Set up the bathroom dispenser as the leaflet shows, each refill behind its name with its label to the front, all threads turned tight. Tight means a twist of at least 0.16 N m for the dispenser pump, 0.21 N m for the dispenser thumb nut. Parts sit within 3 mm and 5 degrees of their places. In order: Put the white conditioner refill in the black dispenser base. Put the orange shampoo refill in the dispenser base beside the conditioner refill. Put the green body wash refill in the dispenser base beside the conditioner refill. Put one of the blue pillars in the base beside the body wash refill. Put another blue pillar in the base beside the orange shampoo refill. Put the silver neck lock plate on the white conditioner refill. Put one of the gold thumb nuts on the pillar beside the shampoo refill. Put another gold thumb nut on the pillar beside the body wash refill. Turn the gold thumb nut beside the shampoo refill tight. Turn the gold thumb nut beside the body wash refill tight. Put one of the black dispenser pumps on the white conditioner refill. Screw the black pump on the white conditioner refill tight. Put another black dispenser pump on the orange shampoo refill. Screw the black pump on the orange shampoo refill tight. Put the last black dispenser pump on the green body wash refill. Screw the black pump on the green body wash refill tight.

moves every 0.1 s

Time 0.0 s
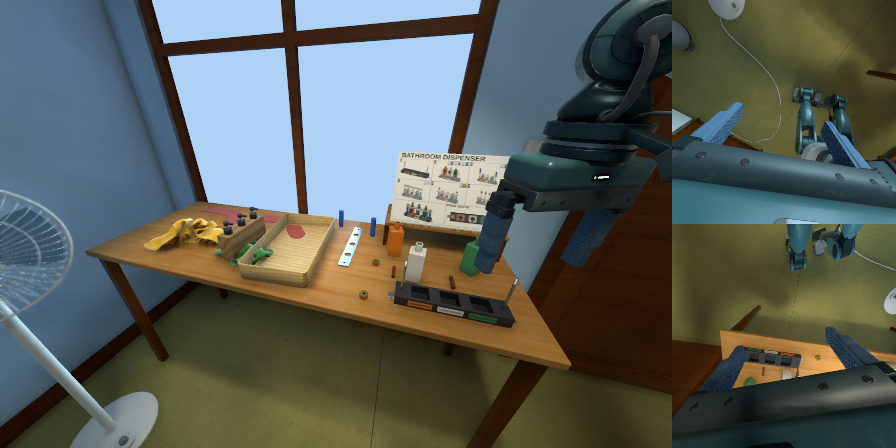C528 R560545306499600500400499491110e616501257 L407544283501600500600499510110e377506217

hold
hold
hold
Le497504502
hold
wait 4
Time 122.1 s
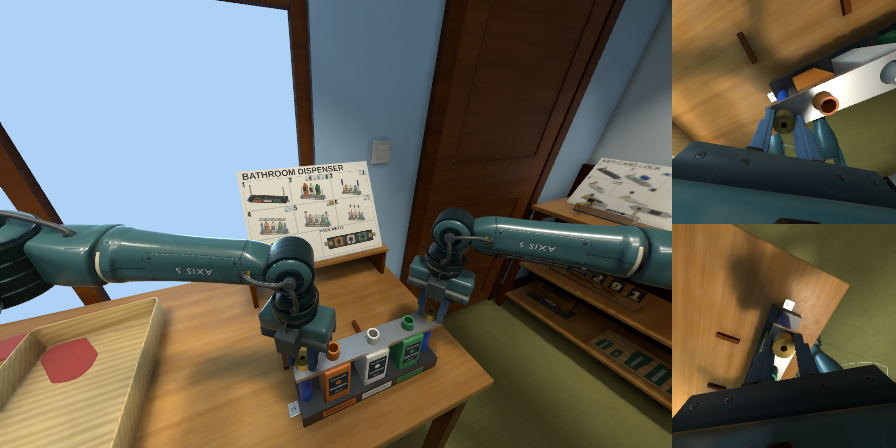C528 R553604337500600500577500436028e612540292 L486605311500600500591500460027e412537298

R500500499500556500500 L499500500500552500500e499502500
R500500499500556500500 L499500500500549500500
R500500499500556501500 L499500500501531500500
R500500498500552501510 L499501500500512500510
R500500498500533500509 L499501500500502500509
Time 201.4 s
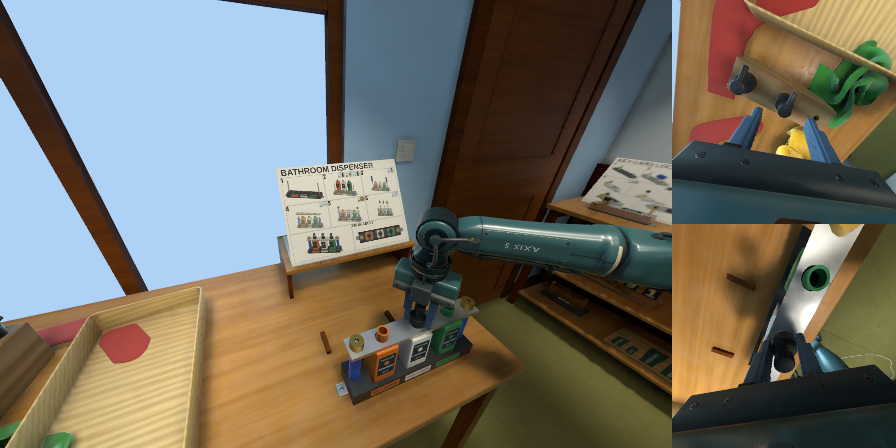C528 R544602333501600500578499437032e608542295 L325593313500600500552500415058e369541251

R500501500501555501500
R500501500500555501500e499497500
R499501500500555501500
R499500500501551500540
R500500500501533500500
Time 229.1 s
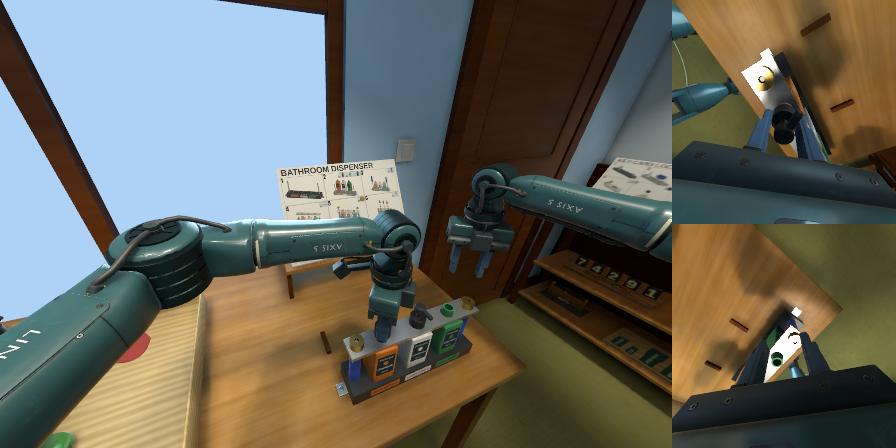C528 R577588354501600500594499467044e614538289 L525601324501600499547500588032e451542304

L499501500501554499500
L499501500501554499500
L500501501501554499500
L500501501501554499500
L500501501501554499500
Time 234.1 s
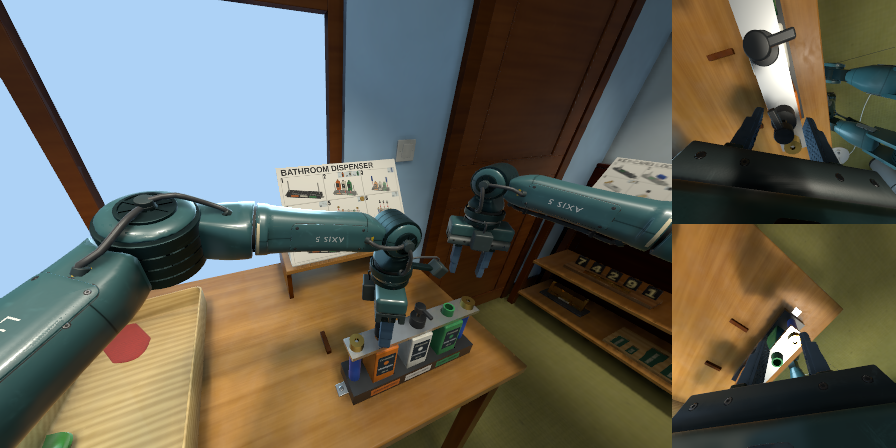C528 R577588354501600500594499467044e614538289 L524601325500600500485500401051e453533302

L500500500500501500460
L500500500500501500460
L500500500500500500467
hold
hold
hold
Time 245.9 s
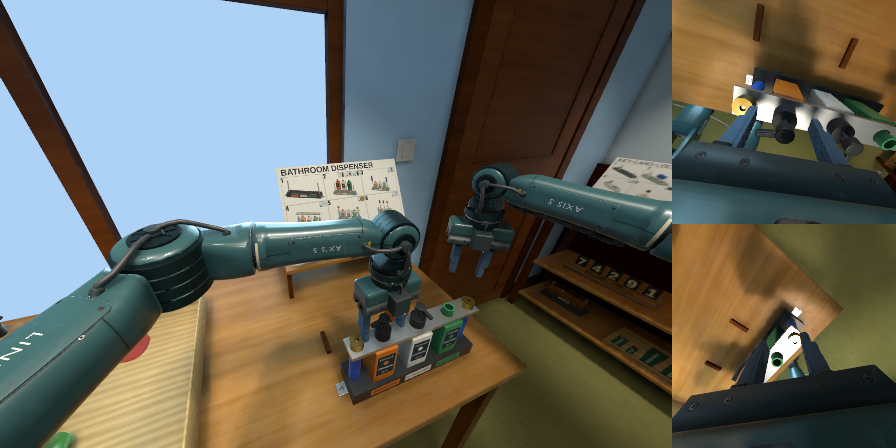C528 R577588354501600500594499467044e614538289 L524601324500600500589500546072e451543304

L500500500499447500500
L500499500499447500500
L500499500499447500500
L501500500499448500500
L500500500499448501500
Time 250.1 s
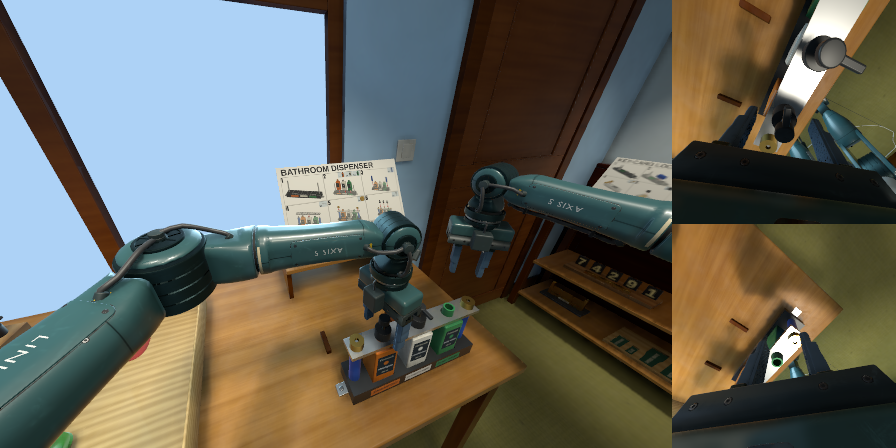C528 R577588354501600500594499467044e614538289 L524601324499600500553500415072e451545304

hold
L500500500500496500500
L500500500500479500500
L500499500500460500500
L500499500499450500500
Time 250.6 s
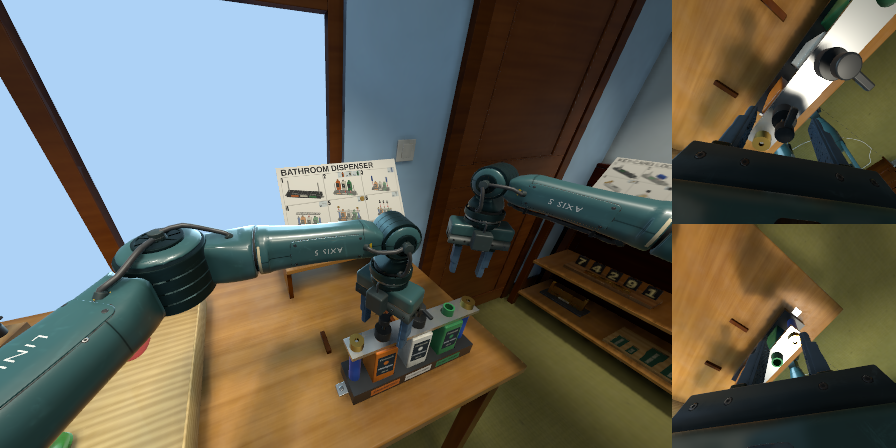C528 R577588354501600500594499467044e614538289 L524601324499600500576500435072e451544304

L500500500499448500500
L500500500499448500500
L500500500500448500500
L499500500500448501500
L499500500499448501500
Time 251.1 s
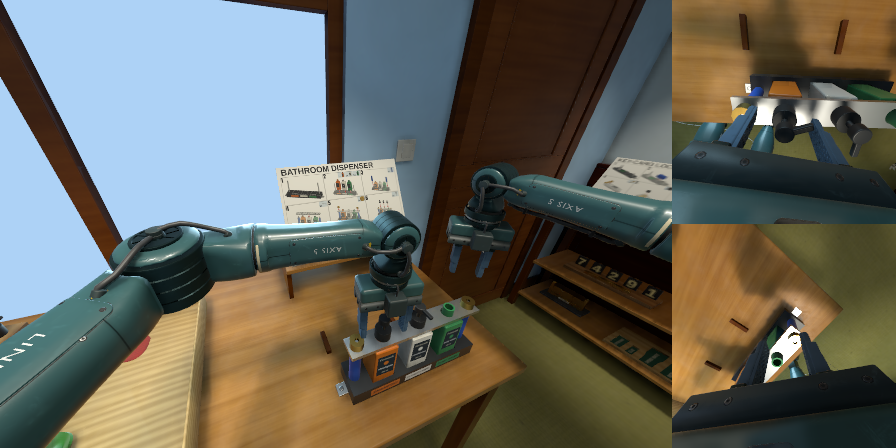C528 R577588354501600500594499467044e614538289 L524601324500600500597500524072e451544304

L500500500499448500500
L501500500500448500500
L500500500500448500500
L500499500499448500500e500495500
L500499500499448500500
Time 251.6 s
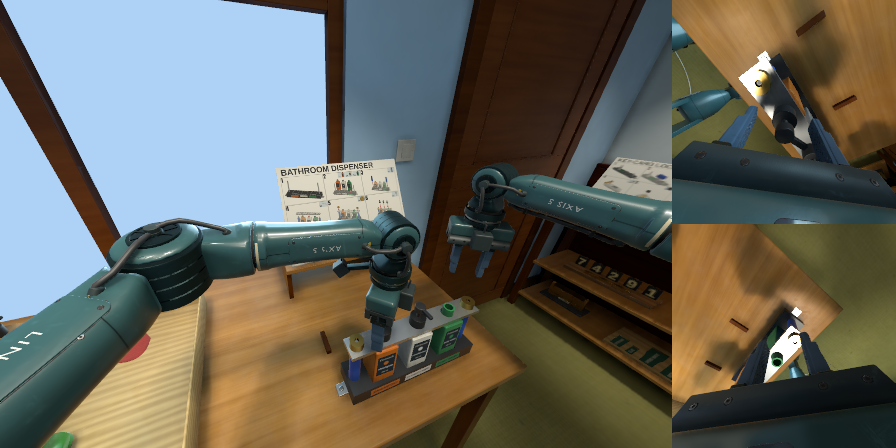C528 R577588354501600500594499467044e614538289 L524601324500600500536500593072e451542304

L500500500500452500500
L500501500500470500500
L500500500500488500500
hold
L500500500500500500460
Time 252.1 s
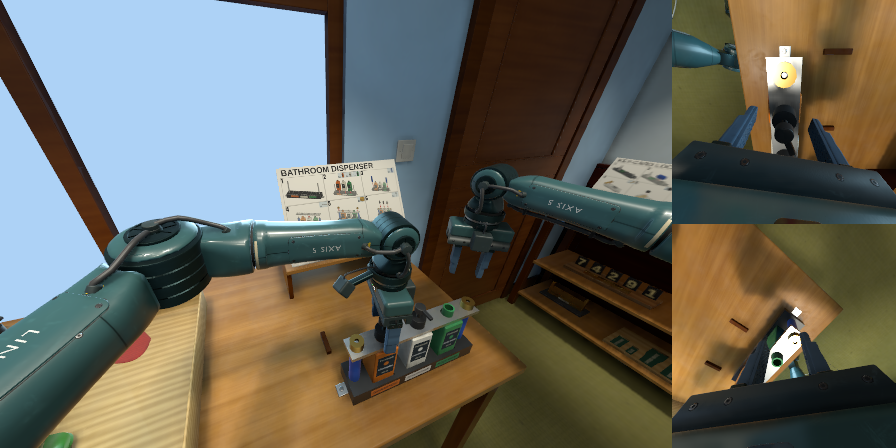C528 R577588354501600500594499467044e614538289 L524602324501600500490500599072e451542304

L500500500500501500460
L500500500500501500460
L500500500500500500460
L500500500500500500460
L500500500500500500460
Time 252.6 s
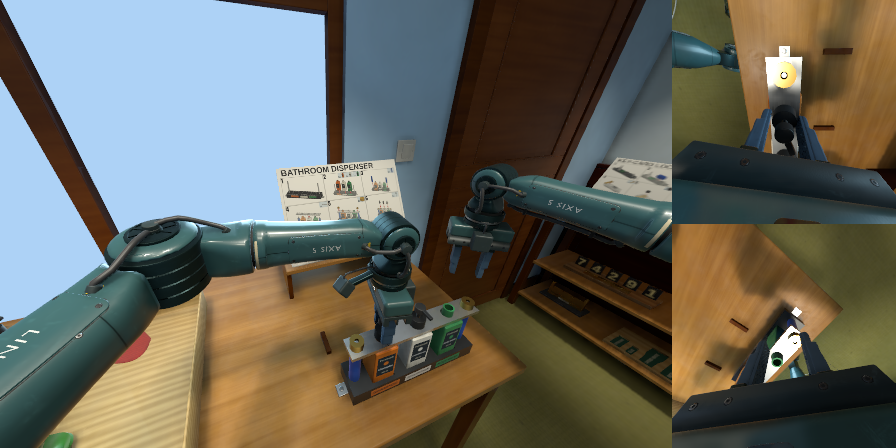C528 R577588354501600500594499467044e614538289 L524602324501600500490500600033e451542304

hold
hold
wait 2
L500500500500519500500
L500500501500539500500
L500500501501547500500
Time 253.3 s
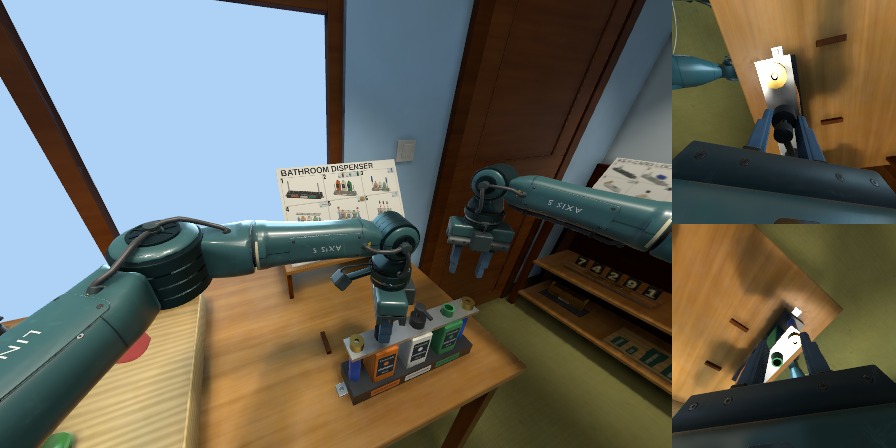C528 R577588354501600500594499467044e614538289 L524602324500600499518501598032e451542304

L500500500501547499500
L500500500501547499500
L501500500501547499500
L501500500501547500500
L501500500501546499500
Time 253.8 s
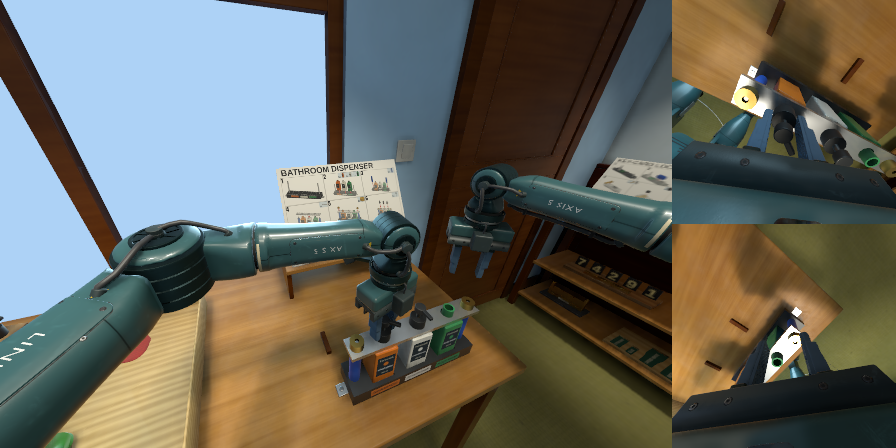C528 R577588354501600500594499467044e614538289 L524602324499600499586501550032e452543304

L501500501501541499500
L501500501501534499500
L501500500500528499500
L501500500500525499500
L501500500500523499500
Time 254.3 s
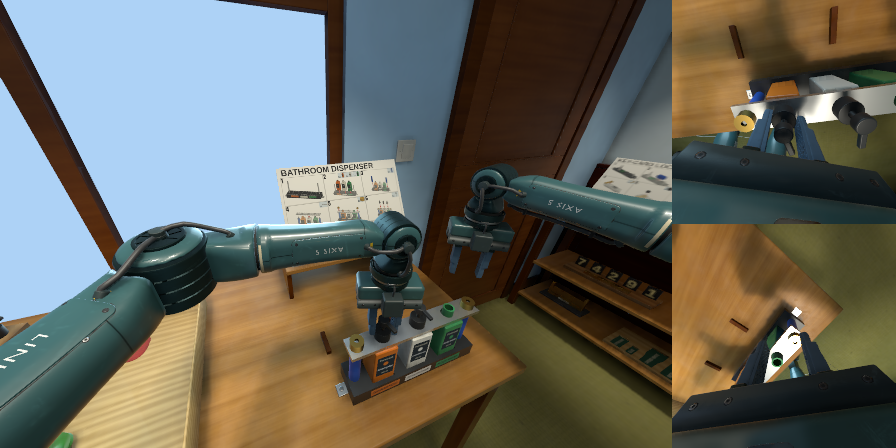C528 R577588354501600500594499467044e614538289 L524602324499600499600501492032e452544304

L501500500500520499500
L500500500500517499500
L500500500500513499500
L500500500500508500500
hold
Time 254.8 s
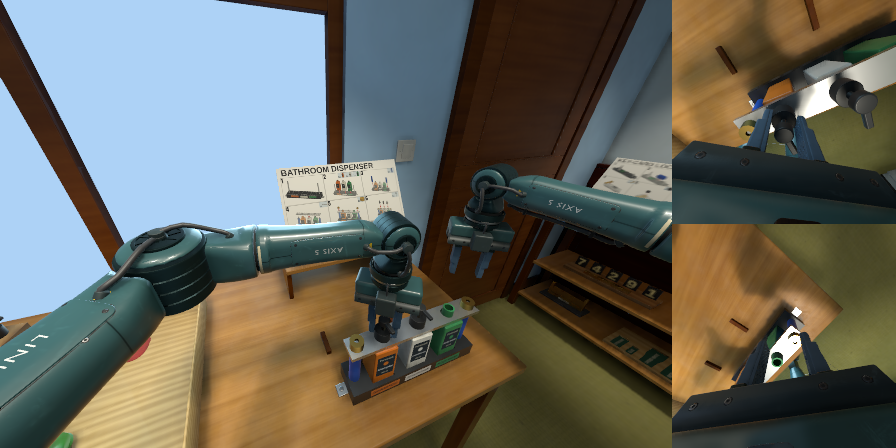C528 R577588354501600500594499467044e614538289 L525602325500600499594500467032e452544304

hold
L500500500500503500500
L500500500500506500500
hold
hold
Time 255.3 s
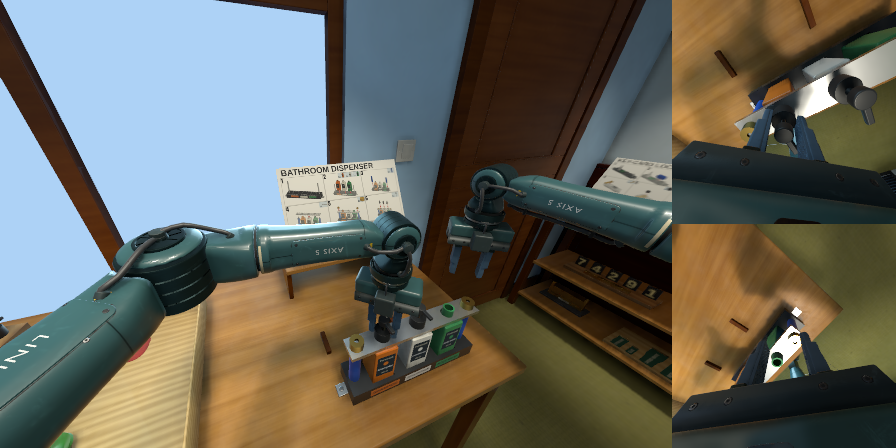C528 R577588354501600500594499467044e614538289 L525602325500600499592500462032e452544304

L500500499500501500500
hold
hold
L500500500500504500500
L500500500500506500500
L500500500500505500500
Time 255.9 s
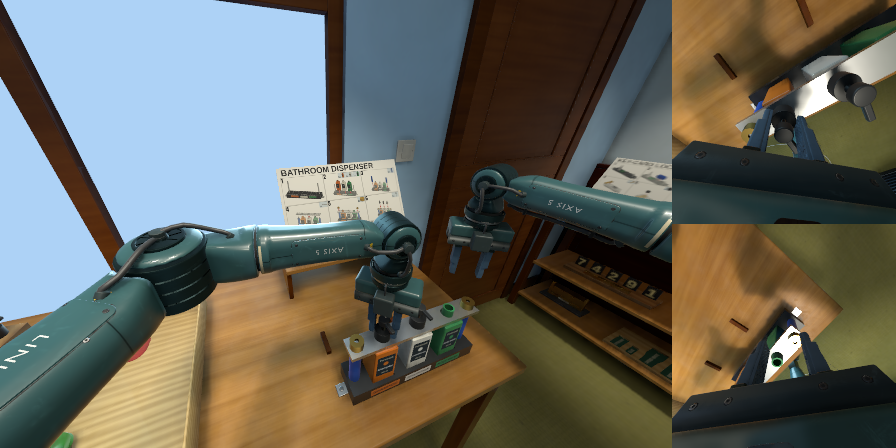C528 R577588354501600500594499467044e614538289 L525602325499600499590500457032e452544304

hold
hold
L500500500500501500512
hold
hold
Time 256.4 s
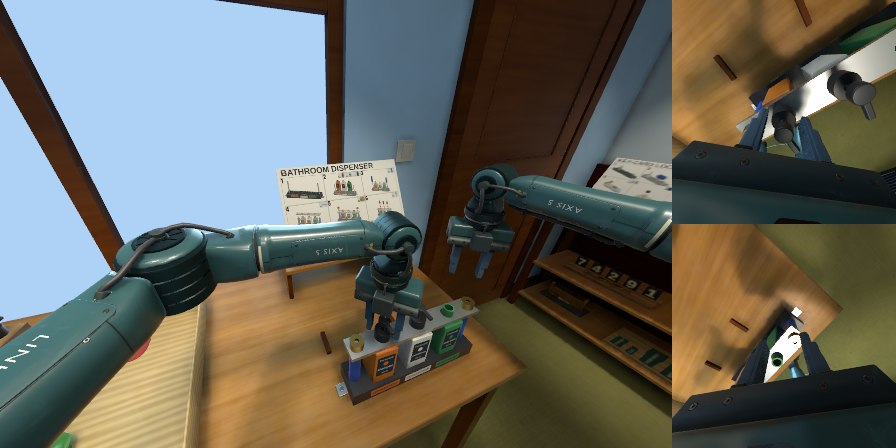C528 R577588354501600500594499467044e614538289 L525602324499600499590500456044e452544304

hold
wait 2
R490499499 L500488500
R479497497 L500475499
R468495496 L500462499
R464494496 L500456498
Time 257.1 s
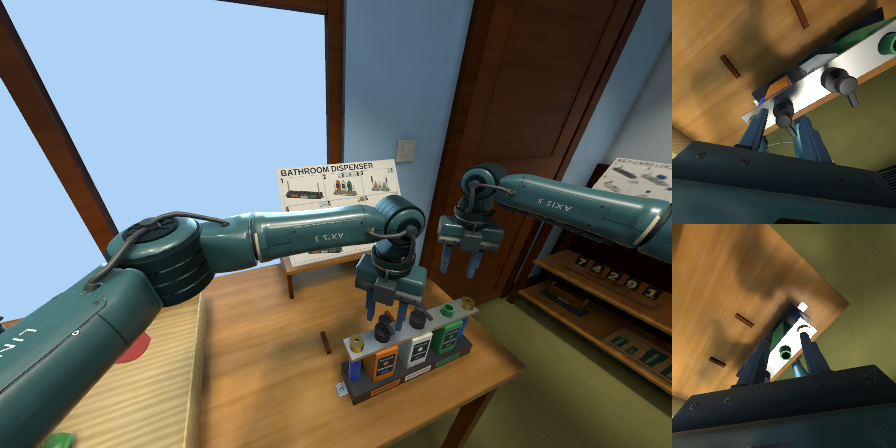C528 R569587353501600500594499467044e612537292 L525592324499600500590500456044e452540304

R470495497 L501452494
R480497498 L501453490
R490499498 L502455484
L502457478
L503460473e498467489
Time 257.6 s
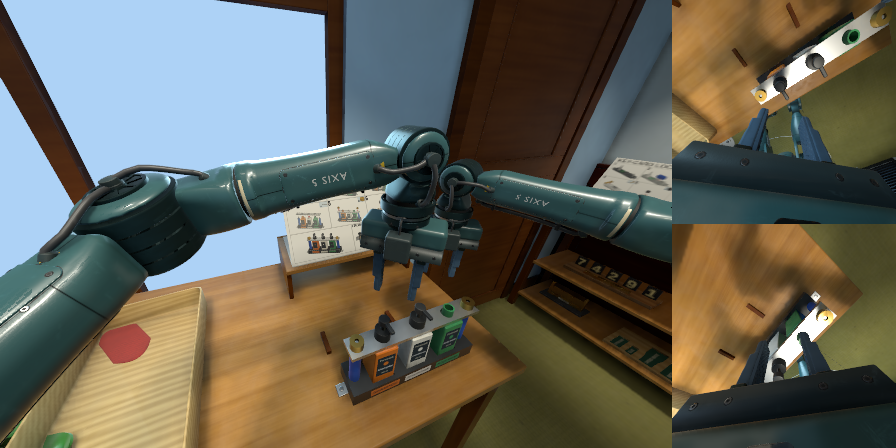C528 R559586352501600500594499467044e608536295 L525568318499600500590500456044e453527301

L503464471e499467488
L503475476500500500500
L502486483
L501495491
hold
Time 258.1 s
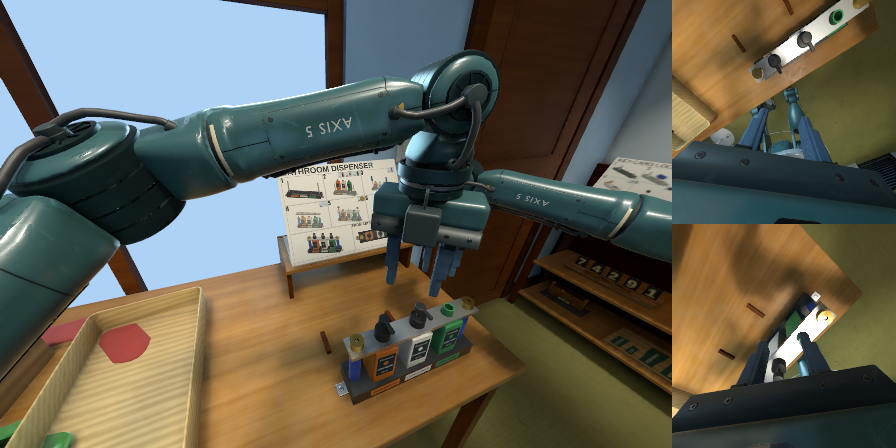C528 R559586352501600500594499467044e608536295 L526556307499600500590501456044e453517297

L500500500
hold
hold
B501502504
B503506512
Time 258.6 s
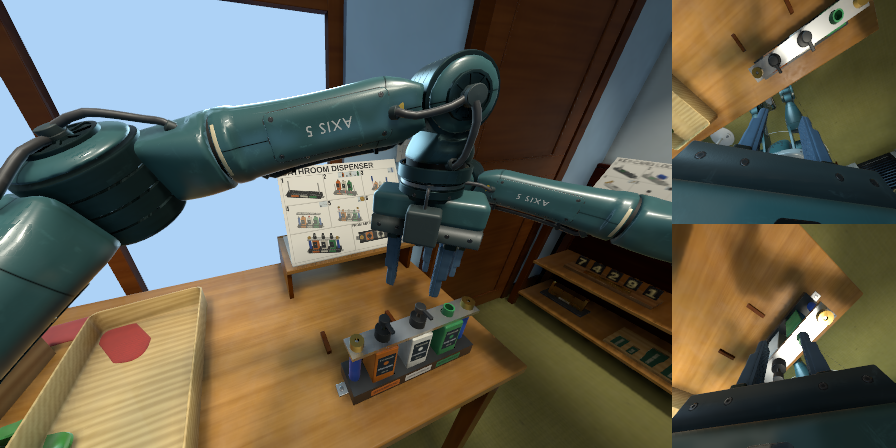C528 R559586352501600500594499467044e608536295 L526556307499600500590501456044e453517297

B504511522
R498500501 B506515530
B507519538
B509523545
B510527553
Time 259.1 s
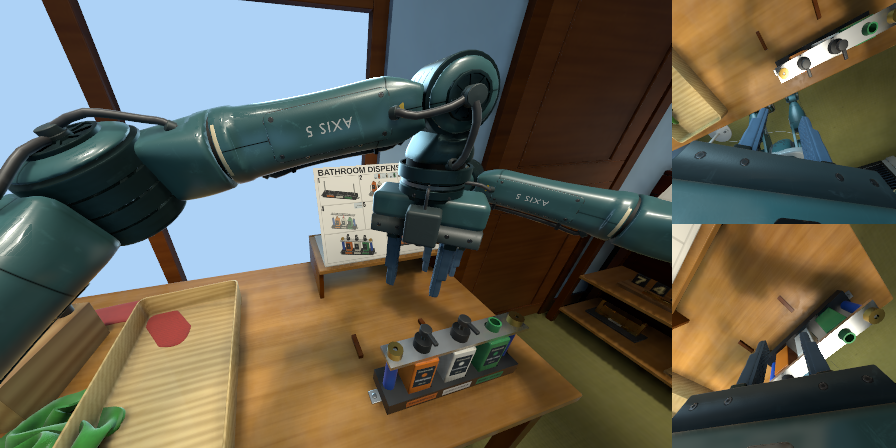C528 R559586352500600500594499467044e607536295 L526556307499600500590501456044e452517297

B511530559
B512533565
B513535569
B513537573
B513538576
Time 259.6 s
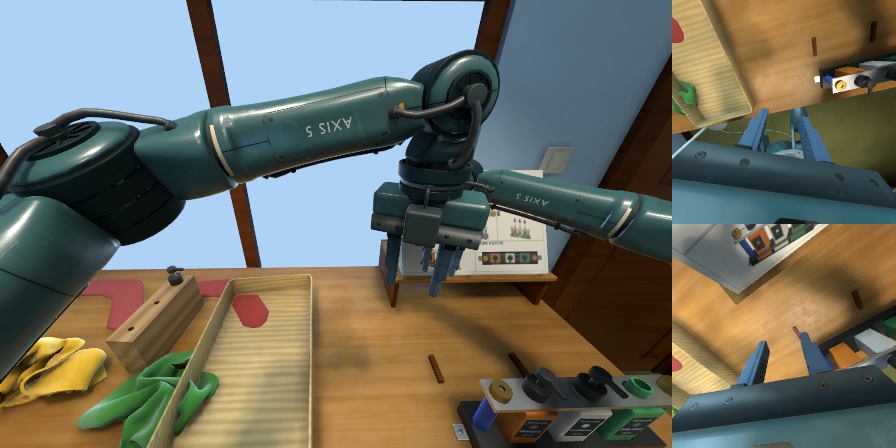C528 R559586352501600500594499467044e608536295 L526556307499600500590500456044e453517297

B514539578
B514540578
B514540578
B514539577
B513537574
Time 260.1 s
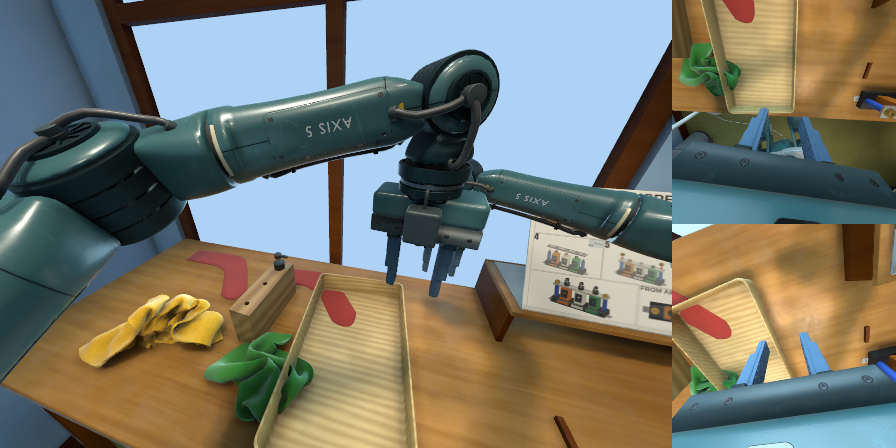C528 R559586352501600500594499467044e608536295 L526556307500600500590500456044e453517297

B512536571
B512534567
B512531562
B511528555
B509524548
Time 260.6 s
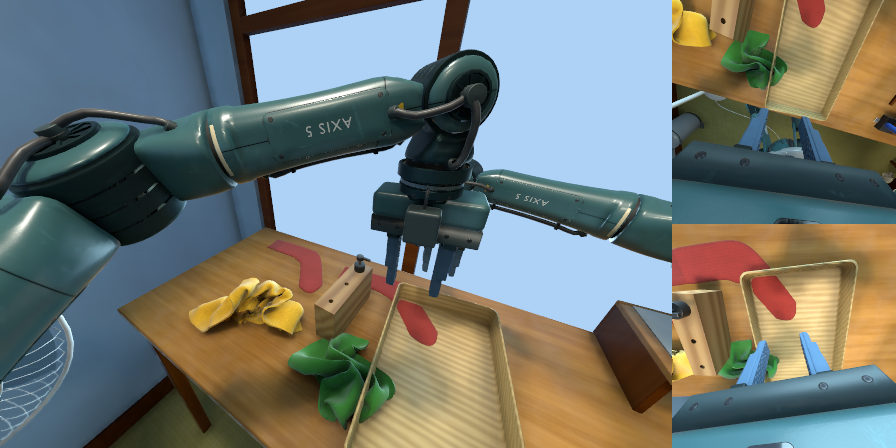C528 R560586352501600500594499467044e608536295 L526556307500600500590500456044e453517297

B508521541
B506517534
B505512526
B503508517
hold
